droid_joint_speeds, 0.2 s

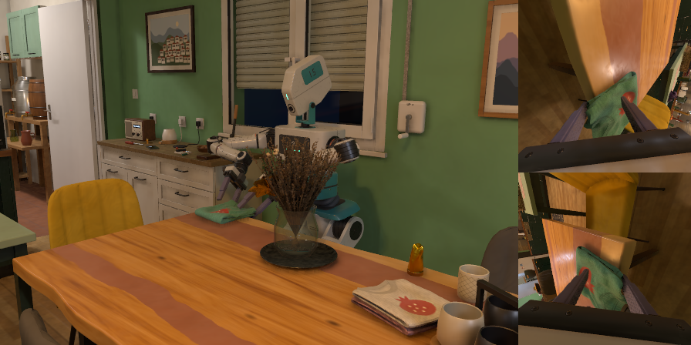R joints 83 44 -95 128 -146 65 0, 508 -66 792, 69 31 -66, -69 0 -72, 75. L joints 102 40 -117 129 -146 56 15, 498 68 784, 67 -31 -68, 71 0 70, 77. Torso joints 197. Base. Camera 1728 1544 1342, -65 -73 -20, -75 66 0

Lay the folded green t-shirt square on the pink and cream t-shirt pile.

[0.00, -0.01, 0.01, 0.04, -0.02, 0.06, 0.04, 0.58, -0.05, -0.01, -0.04, 0.07, -0.12, 0.06, 0.09, 0.30, 0.002, 0.002, 0.000, 0.00]
